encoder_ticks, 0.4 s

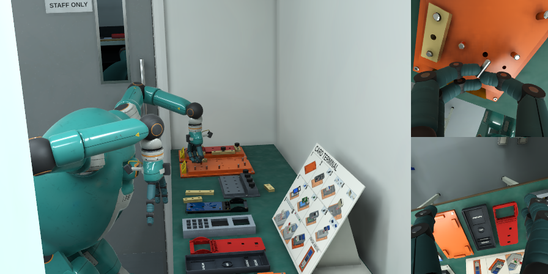R joints 121 120 -79 134 114 -93 -49, 326 -368 171, 0 1 -100, 0 100 1, 126, tips 0 -75 146, 12 74 147, -12 74 147. L joints 132 127 -117 129 -89 79 -30, 321 458 44, -2 4 -100, 54 -84 -4, 0, tips 0 9 129, 12 -7 131, -12 -4 129. Torso joints 385. Base. Camera 640 -1674 720, -12 96 -25, 99 12 -4
3427,3414,1152,3568,3341,993,1493,126,0,-75,146,12,74,147,-12,74,147,3547,3492,714,3513,1031,2948,1702,0,0,9,129,12,-7,131,-12,-4,129,385,0,0,2048

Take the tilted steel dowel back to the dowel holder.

3427,3413,1152,3568,3340,993,1493,126,0,-75,146,12,74,147,-12,74,147,3558,3483,770,3498,1080,3009,1736,0,0,7,127,12,-3,129,-12,-4,129,385,0,0,2048
